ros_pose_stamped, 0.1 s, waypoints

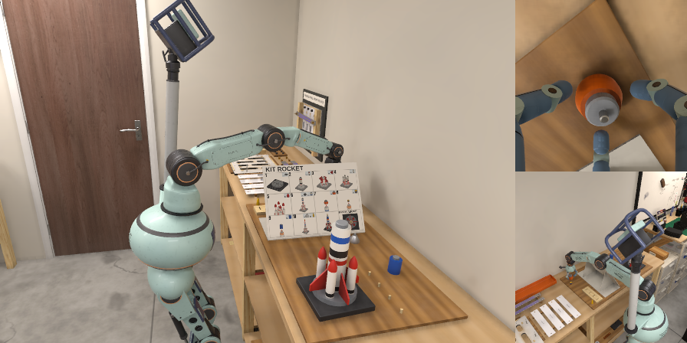R 714 139 907, 15 -1 -99, 42 -90 8, 65, tips 0 -40 146, 35 21 147, -35 21 146. Base. Camera -28 -1268 1595, 22 91 -34, 97 -23 2
pose: {position: {x: 0.7140, y: 0.1394, z: 0.9066}, orientation: {x: 0.973, y: 0.218, z: 0.074, w: 0.023}}
gripper: {position: 0.0654}
thumb: {thumb_x: 0.0000, thumb_y: -0.0403, thumb_z: 0.1463}
index: {index_x: 0.0354, index_y: 0.0206, index_z: 0.1467}
middle: {middle_x: -0.0353, middle_y: 0.0206, middle_z: 0.1463}
base: {forward: 0.0000, left: 0.0000, turn_left: 0.000}

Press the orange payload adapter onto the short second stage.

pose: {position: {x: 0.7140, y: 0.1394, z: 0.8946}, orientation: {x: 0.973, y: 0.218, z: 0.075, w: 0.023}}
gripper: {position: 0.0542}
thumb: {thumb_x: 0.0000, thumb_y: -0.0327, thumb_z: 0.1447}
index: {index_x: 0.0263, index_y: 0.0147, index_z: 0.1442}
middle: {middle_x: -0.0262, middle_y: 0.0153, middle_z: 0.1442}
base: {forward: 0.0000, left: 0.0003, turn_left: 0.000}
